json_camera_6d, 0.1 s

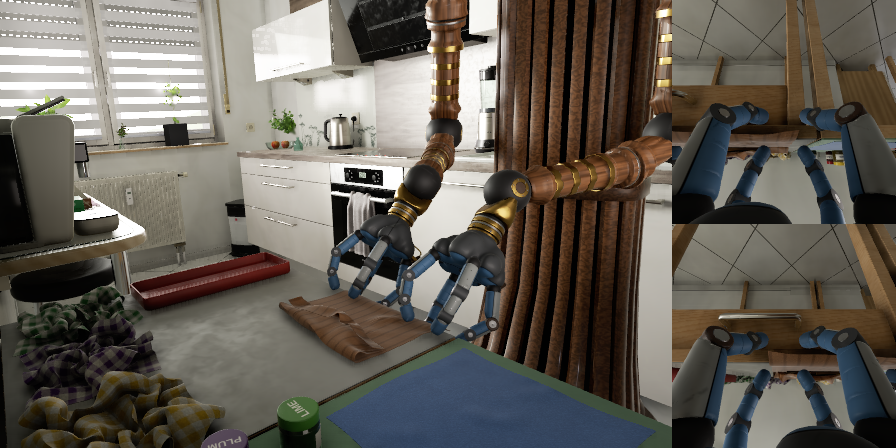R 39 140 927, -53 81 -25, -1 -30 -95, 68, tips 0 -44 179, 43 0 179, 0 44 179, -43 0 179. L 163 170 763, -53 81 -26, 85 50 -16, 68, tips 0 44 179, 43 0 179, 0 -44 179, -44 0 179. Base. Camera 1100, -5 -97 -22
{"right": {"position": [0.039, 0.140, 0.927], "rotation": [0.850, 0.501, -0.163, -0.008, -0.297, -0.955], "gripper": 0.068, "thumb": [0.000, -0.044, 0.179], "index": [0.043, 0.000, 0.179], "middle": [0.000, 0.044, 0.179], "ring": [-0.043, 0.000, 0.179]}, "left": {"position": [0.163, 0.170, 0.763], "rotation": [0.004, 0.304, 0.953, 0.850, 0.501, -0.163], "gripper": 0.068, "thumb": [0.000, 0.044, 0.179], "index": [0.043, 0.000, 0.179], "middle": [0.000, -0.044, 0.179], "ring": [-0.044, 0.000, 0.179]}, "base": [0.000, 0.000, 0.000]}

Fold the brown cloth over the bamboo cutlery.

{"right": {"position": [0.034, 0.141, 0.924], "rotation": [0.850, 0.501, -0.164, -0.009, -0.297, -0.955], "gripper": 0.069, "thumb": [0.000, -0.044, 0.179], "index": [0.044, 0.000, 0.179], "middle": [0.000, 0.044, 0.179], "ring": [-0.044, 0.000, 0.179]}, "left": {"position": [0.159, 0.171, 0.760], "rotation": [0.004, 0.304, 0.953, 0.850, 0.501, -0.163], "gripper": 0.069, "thumb": [0.000, 0.045, 0.179], "index": [0.043, 0.000, 0.179], "middle": [0.000, -0.044, 0.179], "ring": [-0.044, 0.000, 0.179]}, "base": [0.000, 0.000, 0.000]}
